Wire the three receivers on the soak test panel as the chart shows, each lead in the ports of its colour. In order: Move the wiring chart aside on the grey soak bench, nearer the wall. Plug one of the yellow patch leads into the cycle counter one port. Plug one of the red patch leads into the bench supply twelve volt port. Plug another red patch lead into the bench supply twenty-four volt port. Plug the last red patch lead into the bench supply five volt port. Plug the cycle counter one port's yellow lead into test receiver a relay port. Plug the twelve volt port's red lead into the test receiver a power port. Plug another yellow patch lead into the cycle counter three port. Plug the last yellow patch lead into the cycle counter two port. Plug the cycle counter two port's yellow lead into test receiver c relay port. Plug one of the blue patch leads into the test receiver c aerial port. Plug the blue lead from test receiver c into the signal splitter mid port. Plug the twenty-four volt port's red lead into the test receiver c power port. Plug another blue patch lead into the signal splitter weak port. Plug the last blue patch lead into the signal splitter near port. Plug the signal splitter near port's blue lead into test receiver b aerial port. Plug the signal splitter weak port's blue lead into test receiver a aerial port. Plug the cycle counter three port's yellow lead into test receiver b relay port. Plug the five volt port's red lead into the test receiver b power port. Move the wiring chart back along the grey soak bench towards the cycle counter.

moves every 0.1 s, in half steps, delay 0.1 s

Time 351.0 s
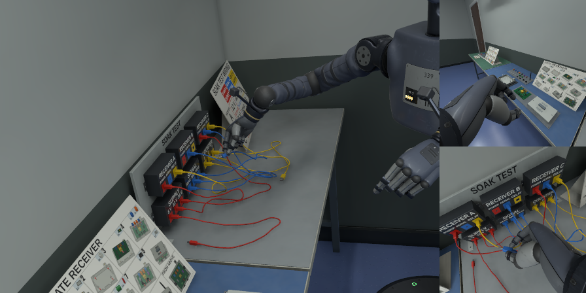C525 R478681633456568441452537579000t517536624i516558625m507545563r490543555l478542551e563658699 L562636476439575527560521577011t515472624i515435626m506457574r490460566l478461559e638679491

R465494463492538496500
R465494463492538498500
R465494463492536498500
R465494463492536498500
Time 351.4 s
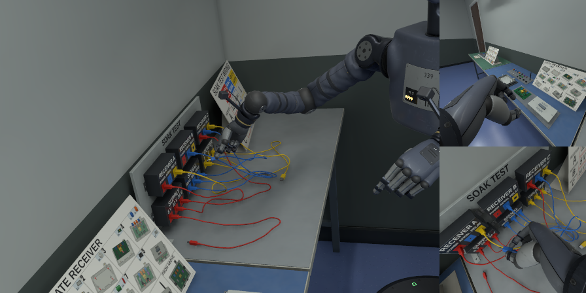C525 R469680625443566452476543587000t517536624i516558625m507545563r490543555l478542551e553666681 L562636476439575527560521577011t515472624i515435626m506457574r490460566l478461559e638679491

R465496463492536498500e461502419
R463496463492536498500e463496421
R461498466492536500500e467494421
R461502466492536500500
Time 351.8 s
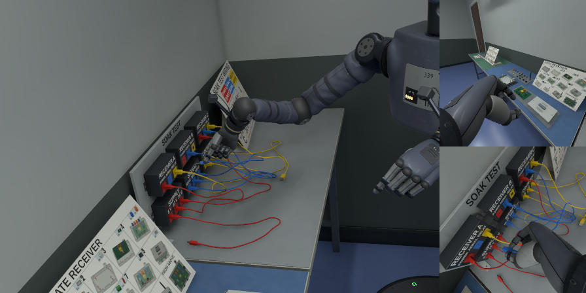C525 R461679618433565464500548588000t517536624i516558625m507545563r490543555l478542551e544668664 L562636476439575527560521577011t515472624i515435626m506457574r490460566l478461559e638679491

R461504470492536500500
R461508474494534502500t501511496i502488496e481488419
R457518480496526502500t501513495i502486495e491494422
R458530490496516502500t501516494i503484493e497500432
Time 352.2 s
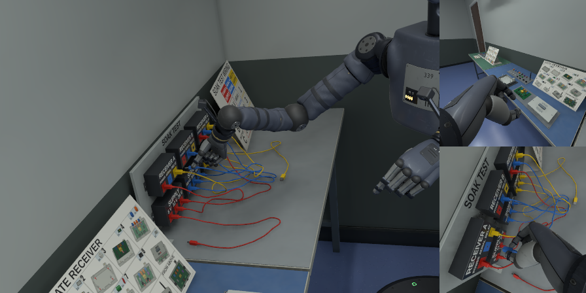C525 R452680612425563480523553582000t517536624i516558625m507545563r490543555l478542551e539665647 L562636476439575527560521577011t515472624i515435626m506457574r490460566l478461559e638679491

R464536501498508500500t501517493i503482492e504504452
R472534507t502520492i504480491e505504470
R480524509t502521492i504479491e503504486
R488516506
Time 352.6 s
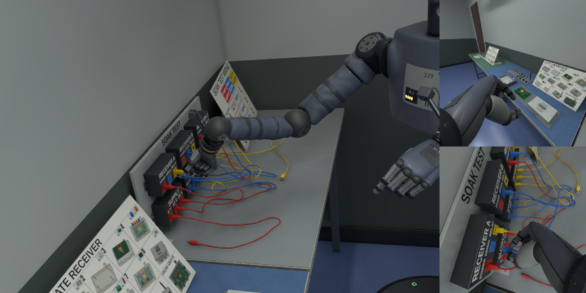C525 R444686611424563485529554579000t516537623i517558625m507545563r490543555l478542551e539665635 L562636476439575527560521577011t515472624i515435626m506457574r490460566l478461559e638679491

Rt503517493i501482492
R498502500t503510497i501488496r500501500
Rt503507498i500491497
hold
